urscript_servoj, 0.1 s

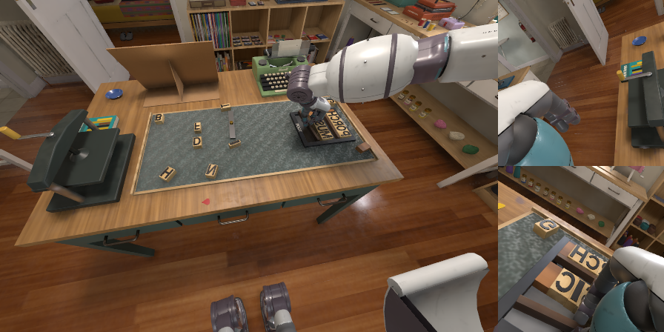R joints 130 53 -122 106 62 -92 148, 710 -405 46, 9 0 -100, 1 -100 0, 0, tips 22 45 153, 25 70 154, 9 56 78. L joints 146 115 -75 137 82 -99 44, 369 563 396, 0 0 -100, -88 -48 0, 119, tips 22 14 152, 30 -130 154, 6 -130 154. Torso joints 387. Base. Camera 219 -16 563, 53 -12 -84, -23 -97 0
servoj([2.2610, 0.9295, -2.1307, 1.8454, 1.0880, -1.6124, 2.5822]) # right
rq_move(255) # right
set_thumb([0.022, 0.045, 0.153]) # right
set_index([0.025, 0.070, 0.154]) # right
set_middle([0.009, 0.056, 0.078]) # right
servoj([2.5451, 2.0130, -1.3011, 2.3887, 1.4355, -1.7253, 0.7680]) # left
rq_move(0) # left
set_thumb([0.022, 0.014, 0.152]) # left
set_index([0.030, -0.130, 0.154]) # left
set_middle([0.006, -0.130, 0.154]) # left
set_torso([0.387])
set_base([0.000, 0.000, 0.0000])

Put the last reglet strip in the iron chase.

servoj([2.2572, 0.9289, -2.1320, 1.8435, 1.0935, -1.6143, 2.5755]) # right
set_thumb([0.024, 0.054, 0.150]) # right
set_index([0.026, 0.060, 0.151]) # right
servoj([2.5449, 2.0135, -1.3014, 2.3895, 1.4352, -1.7251, 0.7683]) # left
